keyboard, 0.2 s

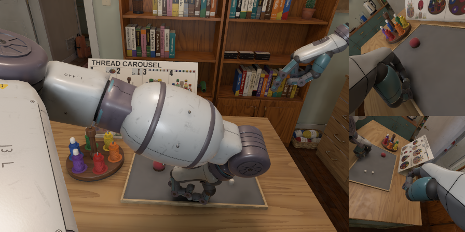R 400 279 664, 0 100 0, -95 0 30, 0, tips 44 96 117, 40 136 150, 8 50 80. L 55 520 437, 0 100 1, 94 0 -35, 1, tips 24 -42 133, 27 -72 135, 9 -54 86. Camera 530, 1 50 86, 100 -3 0

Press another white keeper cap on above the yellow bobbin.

L> r1 x1 middle 0 0 -4
